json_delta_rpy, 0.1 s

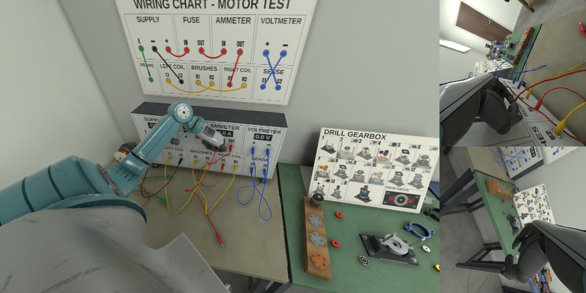R 375 -371 163, 30 -26 -92, 66 75 0, 11, tips 18 28 106, 17 66 108, 6 43 74. L 446 435 180, 34 17 -92, -45 90 -1, 0, tips 21 -39 104, 19 -52 108, 7 -45 63. Base. Head 46 40. Camera 97 60 632, 53 55 -64, 72 -70 0

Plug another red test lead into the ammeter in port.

{}
